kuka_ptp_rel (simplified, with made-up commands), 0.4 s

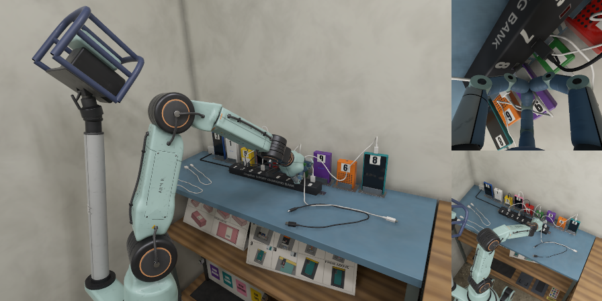R joints 23 2 112 76 19 -98, 571 -154 66, 76 -2 -65, 64 20 74, 2, tips 0 -5 130, 9 7 131, -9 6 132. Torso joints 69. Base. Camera -294 -567 527, 69 64 -34, 65 -75 -11

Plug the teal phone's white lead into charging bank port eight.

PTP_REL {A1 0.12, A2 -0.92, A3 0.29, A4 -1.63, A5 0.26, A6 1.69}
GRIP(0.0)
